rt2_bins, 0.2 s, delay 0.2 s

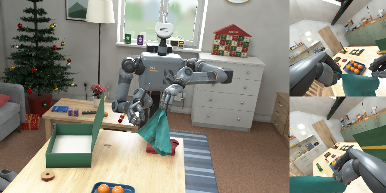R 629 -170 275, 81 42 -40, 46 -89 -1, 7, tips 17 36 123, 25 59 125, 6 59 125, -14 59 121. L 676 -60 371, 23 -27 -94, -81 49 -33, 0, tips 15 -46 120, 24 -54 124, 6 -55 124, -13 -49 121. Base. Camera 2046 -319 917, -94 11 -34, 9 99 7

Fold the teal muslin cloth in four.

0 129 128 128 128 128 128 188 129 129 128 128 128 128 128 128 128 128 128 128 128 128 128 128 128 128 255 128 128 128 128 128 128 128 128 128 128 128 128 128 128 128
